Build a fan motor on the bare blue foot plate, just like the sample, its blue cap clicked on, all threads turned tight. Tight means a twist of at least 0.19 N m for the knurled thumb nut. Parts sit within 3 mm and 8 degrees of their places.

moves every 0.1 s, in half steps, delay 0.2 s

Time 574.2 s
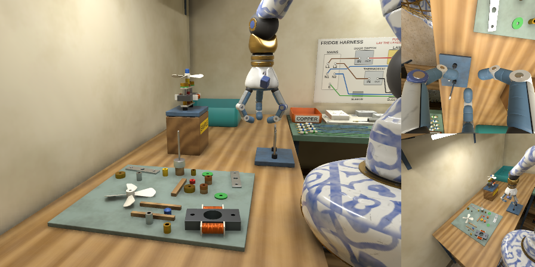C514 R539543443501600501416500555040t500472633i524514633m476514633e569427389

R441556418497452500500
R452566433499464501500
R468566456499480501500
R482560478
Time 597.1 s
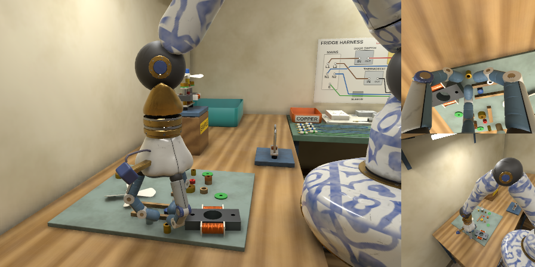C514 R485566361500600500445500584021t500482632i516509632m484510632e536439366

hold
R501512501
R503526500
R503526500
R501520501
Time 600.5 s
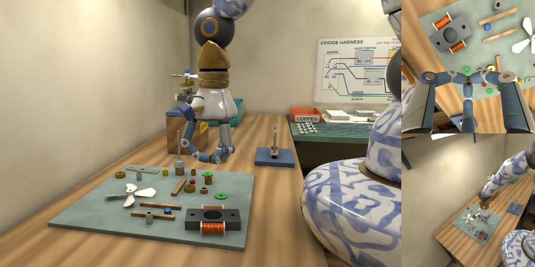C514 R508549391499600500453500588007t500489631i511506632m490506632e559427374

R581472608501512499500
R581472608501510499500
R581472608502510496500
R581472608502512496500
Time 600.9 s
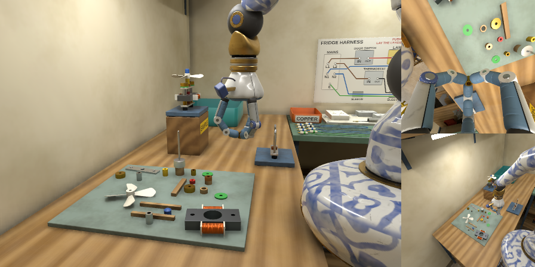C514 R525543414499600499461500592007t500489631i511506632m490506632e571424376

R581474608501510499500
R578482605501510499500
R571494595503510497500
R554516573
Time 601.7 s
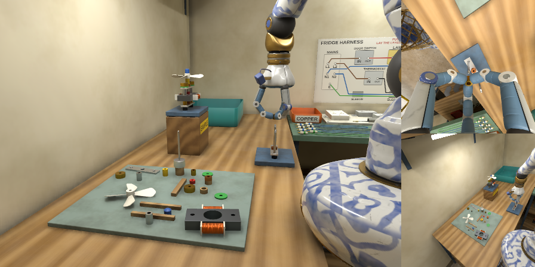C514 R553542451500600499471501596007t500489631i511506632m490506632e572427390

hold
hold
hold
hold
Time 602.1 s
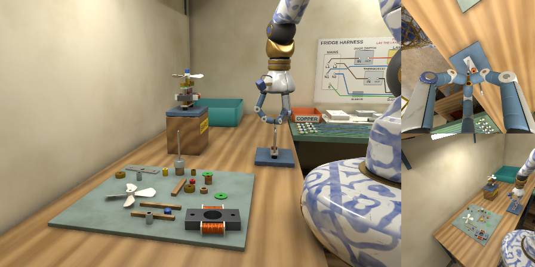C514 R553545451500600500471500596007t500489631i511506632m490506632e571428393

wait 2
R500502500
R500506500
R500510500
R500512500
R500510500
R501510499
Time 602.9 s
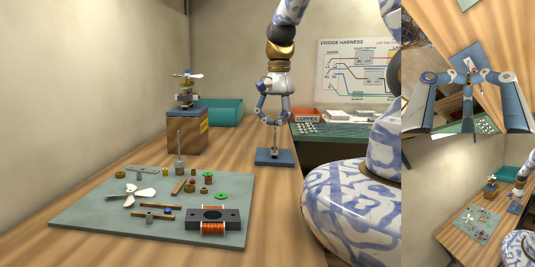C514 R553546451500600500471500596007t500489631i511506632m490506632e570428393

R501510499
R500510500
R499512501
R500512500
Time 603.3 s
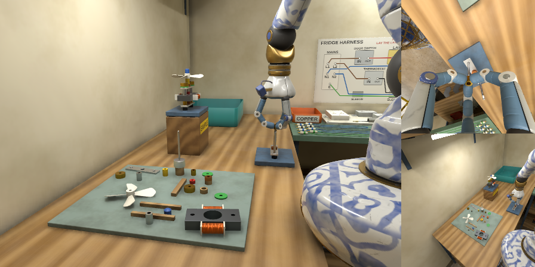C514 R554548451500600500471500596007t500489631i511506632m490506632e570429395

R500510500
R500508500
hold
hold
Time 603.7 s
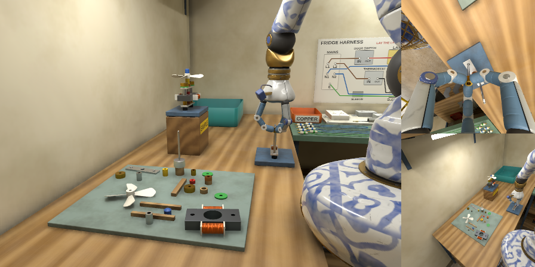C514 R553551451500600500471500596007t500489631i511506632m490506632e569430396

hold
R500516500
R500536500
R500550500
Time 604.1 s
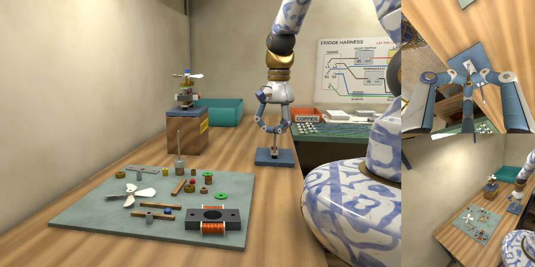C514 R553552451500600500471500596007t500489631i511506632m490506632e569430397

R500554500
R500544500
R500530500
R500514500
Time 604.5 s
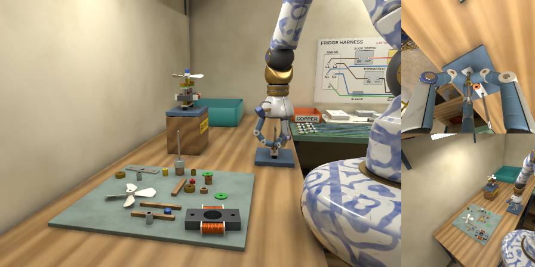C514 R553563451500600500471500596007t500489631i511506632m490506632e565434403

hold
hold
R500500500t500504498i493497496m507496496
R500502500t500501500i497499499m502499499
Rt500499500i501500500m499500500
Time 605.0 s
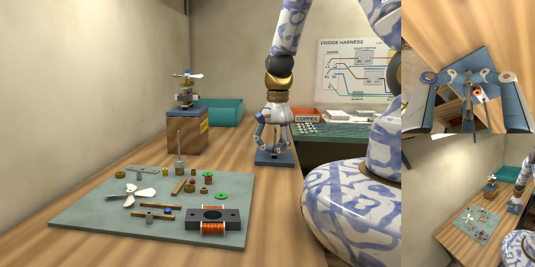C514 R553566451500600500471500596007t500489631i511506632m490506632e564436406

R500498500t500499500i501501500m499501500
Rt500498500i502501500m498501500
R500494500t500498500i502501500m498501500
R500484500t500498499
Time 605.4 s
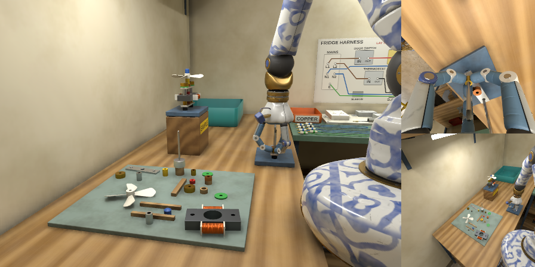C514 R553566451500600500471500596011t500487632i512507632m488506632e564436406

R500468500t500498500m499501500
R500438500m499501500
R500408500t500499501i500501500
R499388499t500499501
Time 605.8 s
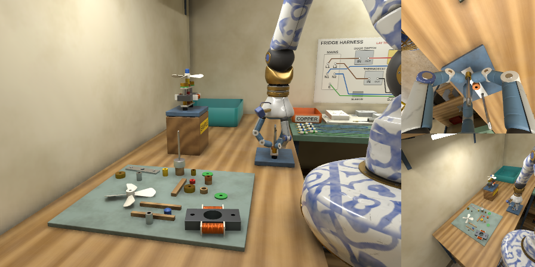C514 R553562451500600500471500596014t500485631i514507632m487507632e565434403

R492386497499496499500i501501500
R457416488499472499500
R417456478499446499500
R391492470499428499500
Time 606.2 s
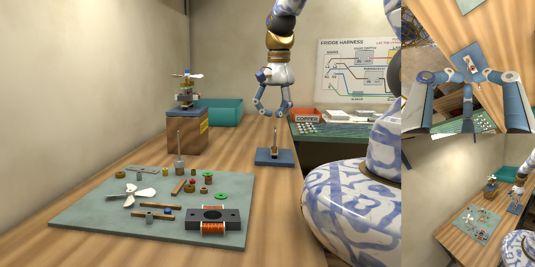C514 R552537451500600501467499595016t500484632i514508632m486508632e572426389

R383512464499420499500
R384520457500416500500
R386520450500414500500
R390522443499414501500
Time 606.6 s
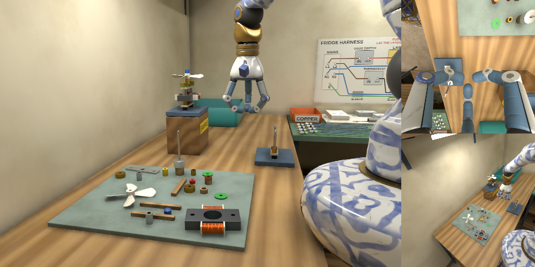C514 R528536444501600500422501563017t500484632i515509632m486508632e568427388

R395528439499418501500
R412544446500432503500
R431560455500450503500
R456564470501472501500
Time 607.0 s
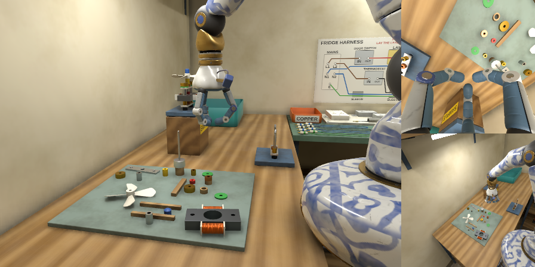C514 R504542432501600500400501505017t500484632i515509632m486508632e558431391

R478560485
R492544494
R497526497
R500512500
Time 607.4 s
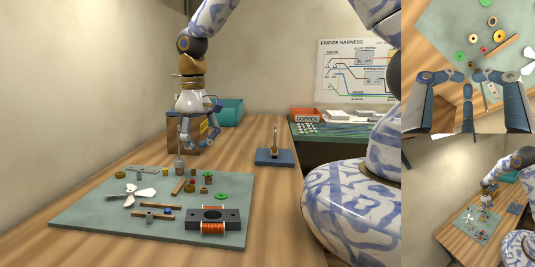C514 R496555426501600500401501487017t500484632i515509632m486508632e548437394

hold
hold
hold
hold
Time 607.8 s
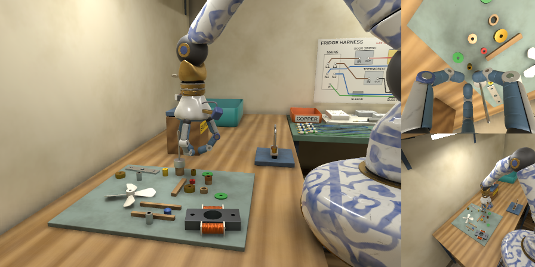C514 R496558426500600500401500487017t500484632i515509632m486508632e547439395

Rt500511504i493496502m506497502
hold
Rt500509503i494497502m505497502
Rt500503503i499500504m501500504
Ri502501505m498501505
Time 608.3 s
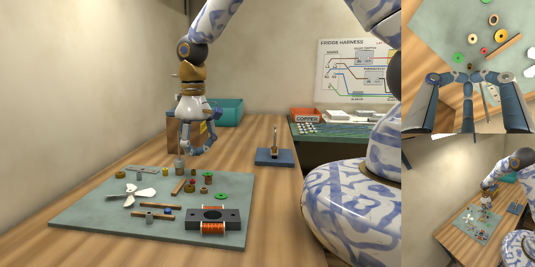C514 R496558426500600501401500487004t500493636i510506634m490506634e547439395

Rt500500502i503501505m497502505
Rt500499502i504502505m496502505
Ri504502505m496502505
Ri504503505m496502505
Rt500499501i504503504m496502504
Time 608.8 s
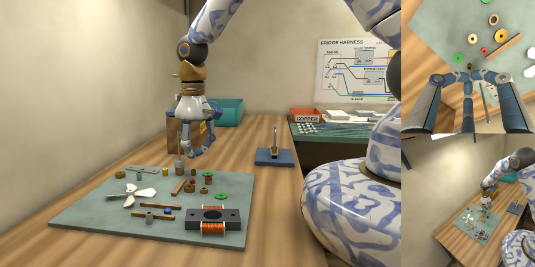C514 R496558426500600501401500487008t500493640i513507642m487508642e547439395

Rt500497503
Rt500495504i502501501
R500500500499502501500t500494505
R501506499500518506500
R503512497500536511500
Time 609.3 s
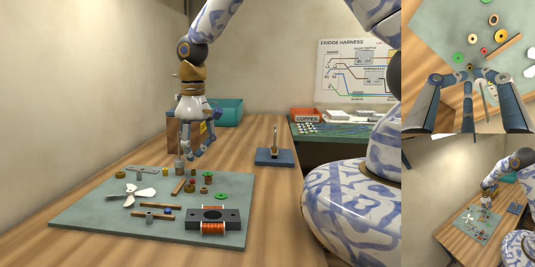C514 R496558426500600501401500487017t500490643i517511646m483510646e547439395

R504518496501554516500
R504522496502564520500
R503518494502552517500
R503510497502532509500
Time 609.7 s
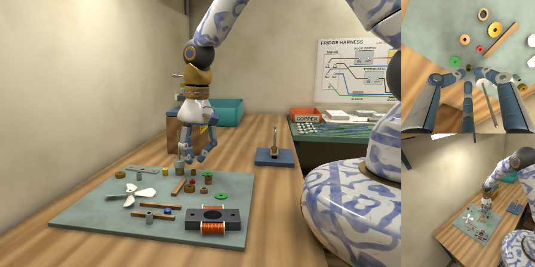C514 R496560425495600501400495507021t500486647i518511646m482510646e547438394

R503504500501516504500
R500502500
hold
hold
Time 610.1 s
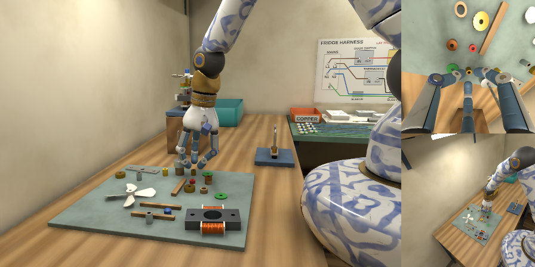C514 R497563425486599506409485540021t500486647i518511646m482510646e547437392

hold
hold
R500504500
R499510499
R499512499
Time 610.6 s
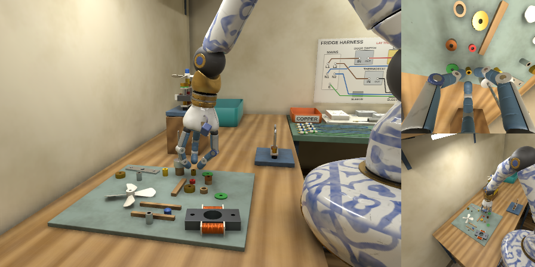C514 R497563425486599506410484540021t500486647i518511646m482510646e547437392

R500510500
R500510500
R500510500
R501510499
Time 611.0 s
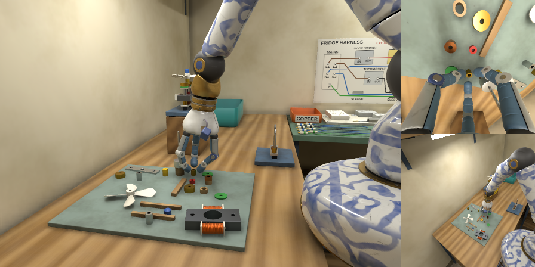C514 R496566425486599506410485540021t500486647i518511646m482510646e546438393

R501508499
R500504500
hold
hold
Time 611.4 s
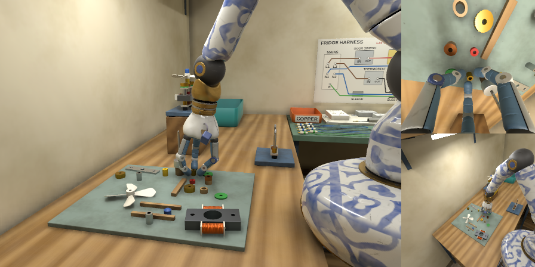C514 R497568425486599506410485540021t500486647i518511646m482510646e545439394

Rt500506500i497498501m504498501
hold
Ri496498501
Ri496498500m504498500
Ri496498500m504498500
Ri496498500
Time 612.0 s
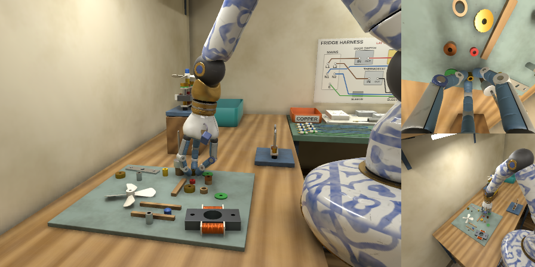C514 R496568425486599506410484540013t500492647i516509647m486508647e545439394

Ri497498500m504498500
Ri497497500
Rm504498500
Ri496498500m505497499
Ri494498499
Rt500501499i494499499
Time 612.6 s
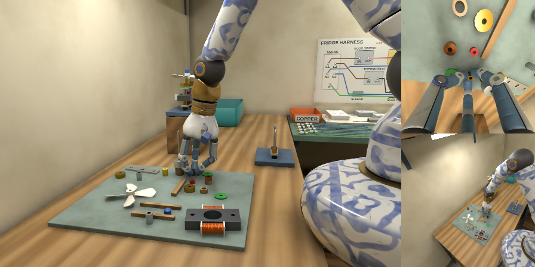C514 R496568425486599506410484540008t500492647i513506649m488507649e545439394

R501498501
R506484503
R512466508
R536446524
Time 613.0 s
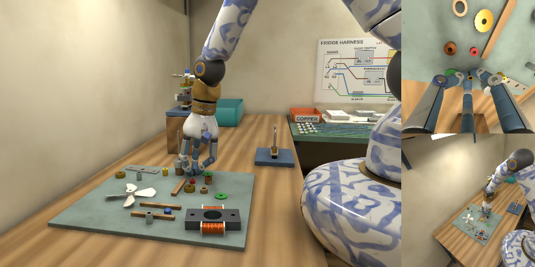C514 R497567425486599506410484540007t500492647i513506650m488505649e545439394

R562434543
R585440560
R598452570
R606458574
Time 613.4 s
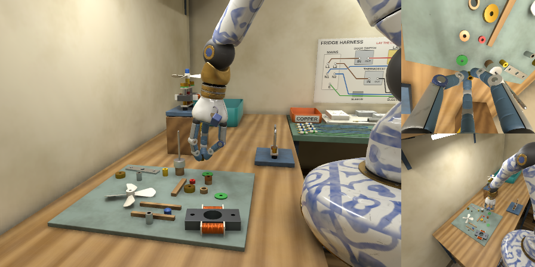C514 R502559429485599506410484539007t500492646i512506650m488505649e555433392

R607460575
R607460575
R606462574
R603464571
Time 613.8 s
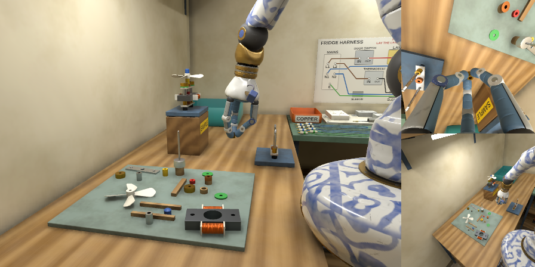C514 R527547446485599506410484540007t500492646i512506650m488505649e569428393

R596468569501500499500
R580482557
R562498543
R540510528
